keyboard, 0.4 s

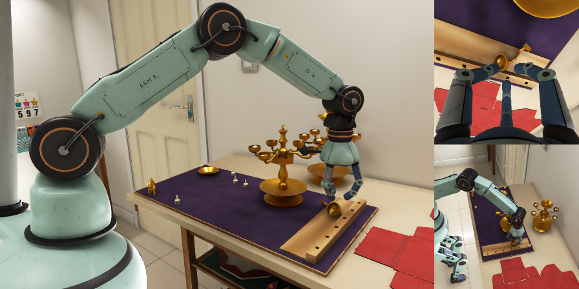R 304 344 733, -1 100 0, 80 0 59, 31, tips 0 -23 146, 21 12 146, -21 12 147. Base. Camera 418, -1 25 97, 100 6 0

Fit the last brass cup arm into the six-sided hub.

> f3
